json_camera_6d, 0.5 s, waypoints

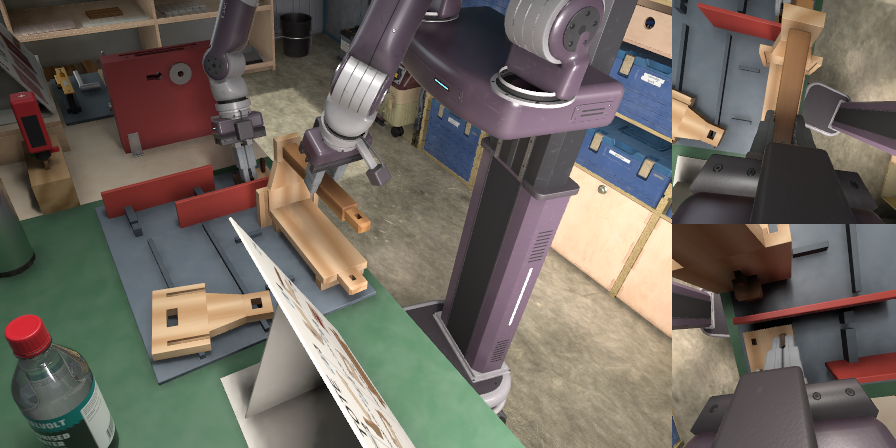R -182 -103 1064, 15 93 35, -86 29 -41, 6. L -24 -73 849, -25 47 85, 86 -30 42, 27. Camera 656, 4 -77 -63
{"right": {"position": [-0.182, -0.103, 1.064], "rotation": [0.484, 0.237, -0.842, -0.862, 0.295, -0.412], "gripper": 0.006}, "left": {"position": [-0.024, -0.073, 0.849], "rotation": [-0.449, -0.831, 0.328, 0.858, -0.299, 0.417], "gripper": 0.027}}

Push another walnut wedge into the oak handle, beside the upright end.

{"right": {"position": [-0.116, -0.225, 0.923], "rotation": [0.482, 0.176, -0.858, -0.857, 0.295, -0.421], "gripper": 0.000}, "left": {"position": [-0.024, -0.073, 0.849], "rotation": [-0.448, -0.832, 0.328, 0.859, -0.298, 0.417], "gripper": 0.000}}
